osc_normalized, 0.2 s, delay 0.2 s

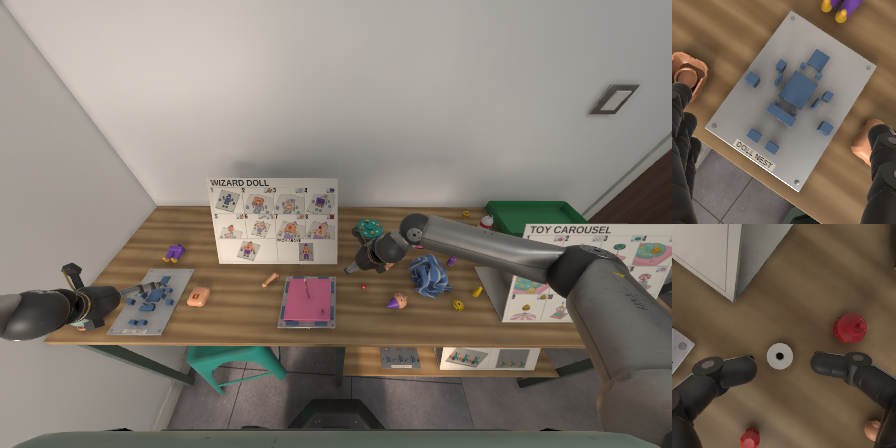R 572 -70 37, 41 28 -87, 64 -77 6, 36, tips 0 -28 129, 23 102 130, 0 26 131, -23 102 130. L 397 558 123, 50 28 -82, 50 -87 1, 126, tips 0 76 145, 23 -74 147, 0 -74 147, -23 -74 147. Base. Head 0 46. Camera 134 2 678, 69 0 -72, 0 -100 0

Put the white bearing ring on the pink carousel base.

[-0.001, 0.003, -0.060, 0.000, 0.000, 0.000, 0.43, 0.000, 0.000, 0.000, 0.000, 0.000, 0.000, 0.000, 0.000, 0.000, 0.000, 0.000, 0.000, 0.000, 0.000, 0.000, 0.000, 0.000, 0.000, -1.00, 0.000, 0.000, 0.000, 0.000, 0.000, 0.000, 0.000, 0.000, 0.000, 0.000, 0.000, 0.000, 0.000, 0.000, 0.000, 0.000, 0.000]
